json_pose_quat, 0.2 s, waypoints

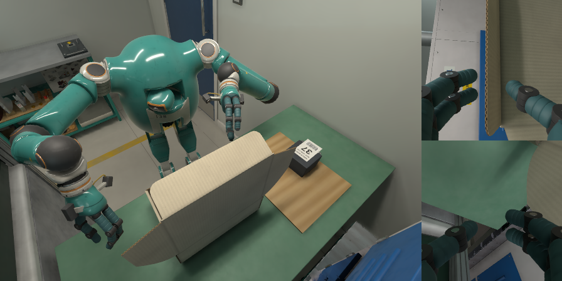R 637 -298 285, 44 -4 -90, 54 81 23, 30, tips 0 -24 146, 12 23 147, -12 23 147. L 549 93 403, 90 -41 -15, -16 2 -99, 30, tips 0 24 145, 12 -23 146, -12 -23 146. Base. Camera 886 -110 808, -61 25 -75, 41 91 -3
{"right": {"position": [0.637, -0.298, 0.285], "rotation": [0.222, 0.301, 0.926, 0.049], "gripper": 0.030, "thumb": [0.000, -0.024, 0.146], "index": [0.012, 0.023, 0.147], "middle": [-0.012, 0.023, 0.147]}, "left": {"position": [0.549, 0.093, 0.403], "rotation": [0.341, -0.426, 0.628, -0.554], "gripper": 0.030, "thumb": [0.000, 0.024, 0.145], "index": [0.012, -0.023, 0.146], "middle": [-0.012, -0.023, 0.146]}, "base": [0.000, 0.000, 0.000]}

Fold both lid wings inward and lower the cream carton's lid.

{"right": {"position": [0.655, -0.314, 0.299], "rotation": [0.192, 0.448, 0.863, 0.132], "index": [0.012, 0.024, 0.147]}, "left": {"position": [0.536, 0.169, 0.403], "rotation": [0.267, -0.643, 0.508, -0.507], "index": [0.012, -0.024, 0.146]}, "base": [-0.001, 0.000, 0.000]}
